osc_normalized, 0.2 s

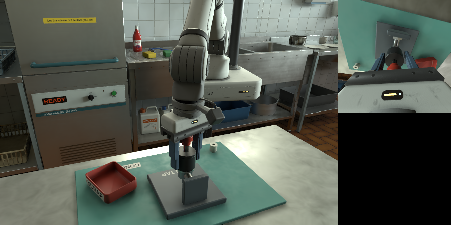R 677 -256 105, -1 0 -100, 48 -88 0, 55. Base. Camera 1156 -368 439, -90 14 -40, 15 99 1

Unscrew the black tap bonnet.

[0.003, 0.000, -0.003, 0.000, 0.002, -0.462, 0.00, 0.000, 0.000, 0.000]
